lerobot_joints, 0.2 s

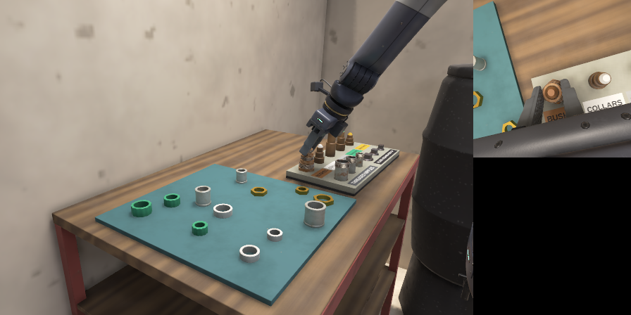R joints 24 42 98 43 15 120, 550 -171 903, 50 -3 -87, -5 -100 0, 28. Torso joints 530. Base. Camera 204 628 1168, 55 -77 -32, -81 -59 0
{"j1.pos": 23.7, "j2.pos": 42.2, "j3.pos": 98.4, "j4.pos": 42.9, "j5.pos": 15.0, "j6.pos": 120.1, "grip.pos": 25, "t1.pos": 530.2, "forward.pos": 0.0, "left.pos": 0.0, "turn_left.pos": 0.0}

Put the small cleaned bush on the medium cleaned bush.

{"j1.pos": 23.6, "j2.pos": 42.3, "j3.pos": 98.3, "j4.pos": 42.7, "j5.pos": 15.0, "j6.pos": 120.3, "grip.pos": 49, "t1.pos": 530.2, "forward.pos": 0.0, "left.pos": -0.1, "turn_left.pos": 0.0}
